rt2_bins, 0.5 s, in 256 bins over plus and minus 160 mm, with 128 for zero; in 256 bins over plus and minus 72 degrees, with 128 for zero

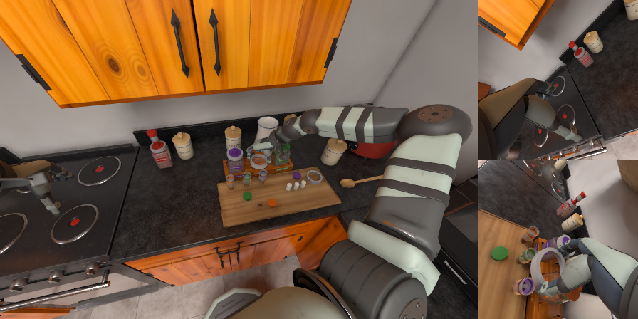R 509 -308 171, 0 0 -100, 76 66 0, 66, tips 12 -1 105, 20 77 105, 5 77 105, -8 35 47. L 471 230 351, 0 0 -100, -100 0 0, 81, tips 13 10 103, 18 -89 104, 3 -89 105, -11 -90 102. Base. Camera 126 -35 668, 62 -29 -73, -43 -90 0

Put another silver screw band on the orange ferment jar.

0 185 91 137 128 128 133 95 128 128 128 128 128 128 128 128 128 128 129 127 128 128 128 128 128 128 0 128 128 128 128 128 128 128 128 128 128 128 128 128 128 128
